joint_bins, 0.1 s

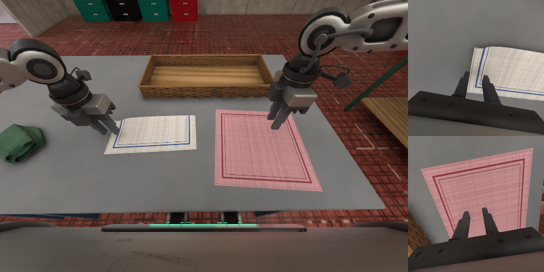R joints 118 49 -121 117 -73 77 -30, 368 -202 870, -10 0 -100, -100 1 10, 29. L joints 109 71 -116 122 92 -79 49, 359 292 834, 0 -3 -100, 0 -100 3, 29. Torso joints 311. Base. Head 0 56. Camera 111 0 1172, 56 0 -83, 0 -100 0

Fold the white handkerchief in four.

133 149 125 136 119 135 121 66 128 128 128 128 128 127 129 68 127 128 128 128 128 128
